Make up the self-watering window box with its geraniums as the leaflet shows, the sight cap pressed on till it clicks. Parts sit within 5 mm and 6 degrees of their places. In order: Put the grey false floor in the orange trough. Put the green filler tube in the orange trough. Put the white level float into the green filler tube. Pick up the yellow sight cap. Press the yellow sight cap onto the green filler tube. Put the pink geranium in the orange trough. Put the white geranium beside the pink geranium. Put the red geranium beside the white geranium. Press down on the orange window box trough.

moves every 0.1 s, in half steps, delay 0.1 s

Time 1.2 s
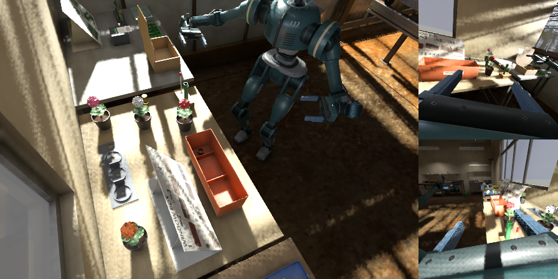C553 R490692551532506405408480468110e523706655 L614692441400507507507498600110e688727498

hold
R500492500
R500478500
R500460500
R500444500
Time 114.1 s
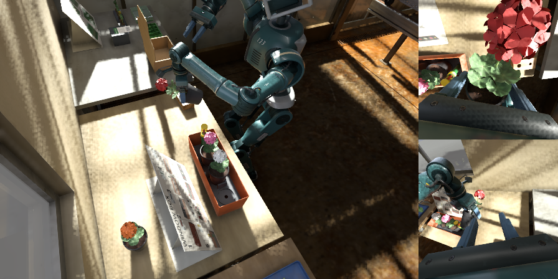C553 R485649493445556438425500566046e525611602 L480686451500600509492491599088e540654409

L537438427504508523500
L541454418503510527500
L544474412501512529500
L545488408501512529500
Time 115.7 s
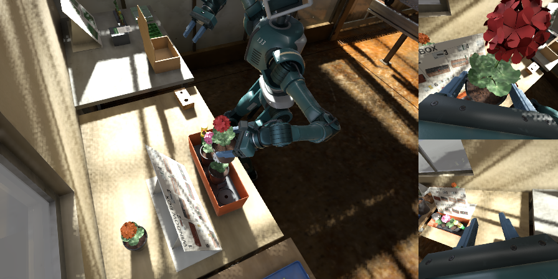C553 R485649493445556438425500566046e525611602 L521674370426559531536496593088e617672395

L532572445501506518500
L523592461500504514500
L516598476499504508500
L511600482499502506500
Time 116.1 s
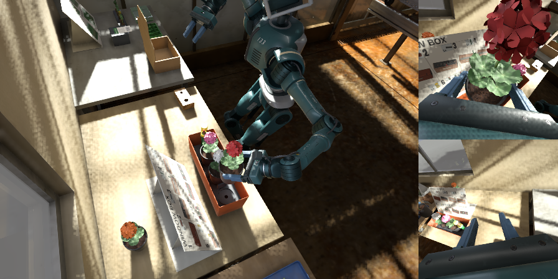C553 R485649493445556438425500566046e525611602 L526690361421550535540500592088e620675397

L508594487e500520502
L507584493500502502500
L505576497
L502570500
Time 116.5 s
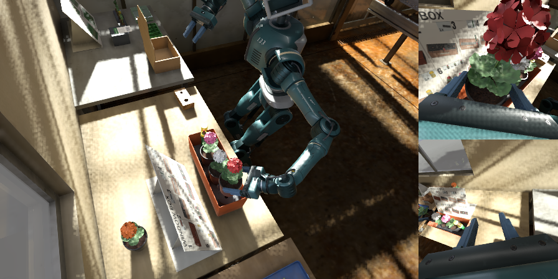C553 R485649493445556438425500566046e525611602 L528712359420548536541501591088e620679397

L502552500
L502534500
L500518500
L500506500
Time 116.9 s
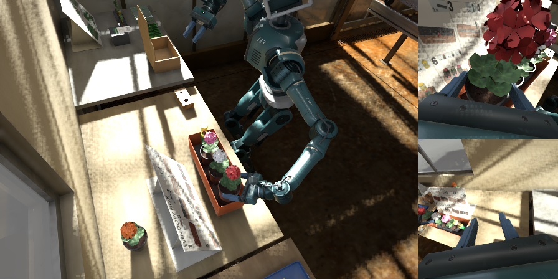C553 R485649493445556438425500566046e525611602 L528720359420548536541501591088e619680397

hold
hold
L501512506
L500524510
L501530508502502502500
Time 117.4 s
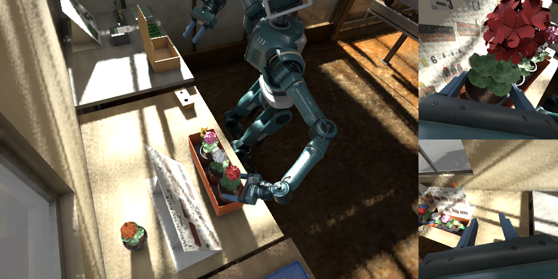C553 R485649493445556438425500566046e525611602 L528722359420548536541501591088e619681397

L501528506
L501522504500500500500
L502518502e500508502
L500516502e496512501
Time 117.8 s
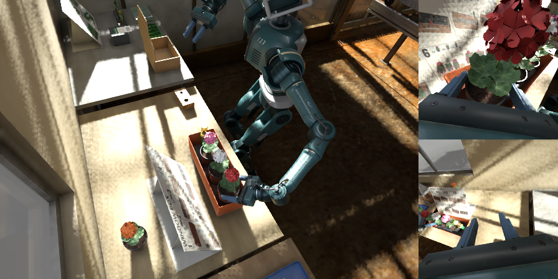C553 R485649493445556438425500566046e525611602 L528728361420547536542501591088e618683397

L500514500
hold
hold
L502506500
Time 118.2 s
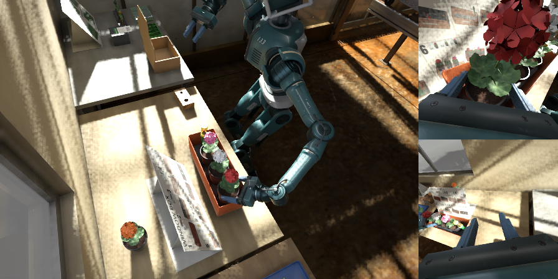C553 R485649493445556438425500566046e525610602 L528730361420549536542501591088e617683397

hold
L500504500
L500500498
L498498498502500502510
L498498498
hold
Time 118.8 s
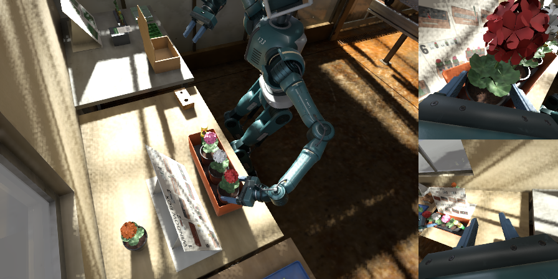C553 R485649493445556438425500566046e525611602 L528730361420549536541501591098e617683397

hold
L502498498
L511492496
L522484490
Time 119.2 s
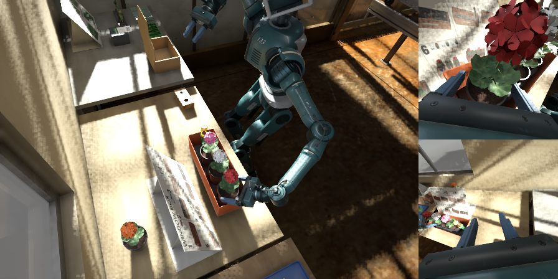C553 R485649493445556438425500566046e525610602 L528730360420548536542501591098e617683397

L535474484
L546466480
L553460477
L555454475
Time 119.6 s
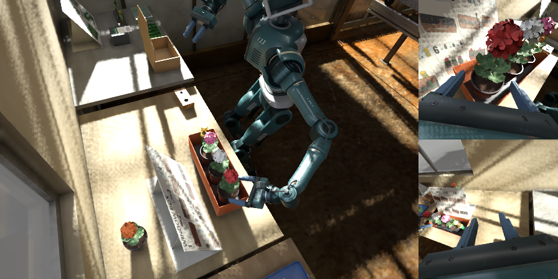C553 R485649493445556438425500566046e525610602 L537723356420548536542501591098e620682398

L551446477
L544440479
L533440484
L527446486e504492501
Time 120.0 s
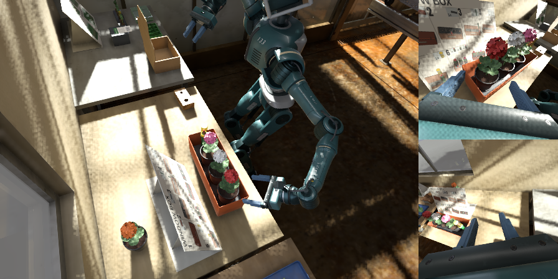C553 R485649493445556438425500566046e525610602 L549709351420548536542501591098e624677399

L518460491
L511474494502500502500
L505486497
hold
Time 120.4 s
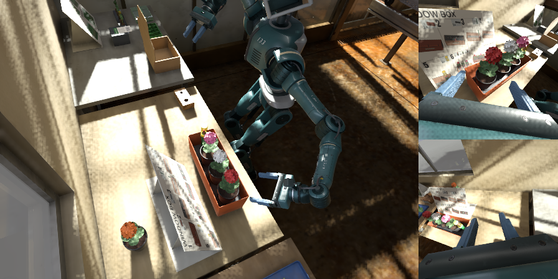C553 R485649493445556438425500566046e525611602 L551703350420547536542501591098e624677399

hold
hold
hold
hold
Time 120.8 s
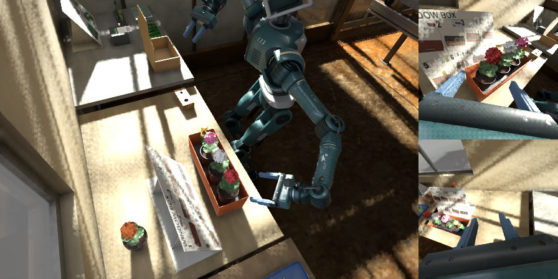C553 R485649493445556438425500566046e525611602 L551703349420547536542501591098e624677399

hold
hold
hold
hold
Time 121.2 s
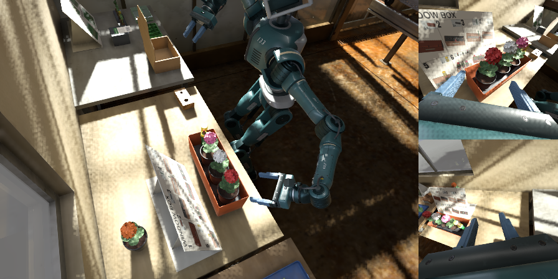C553 R485649493445556438425500566046e525611602 L551703349420547536542501591098e624677399

done
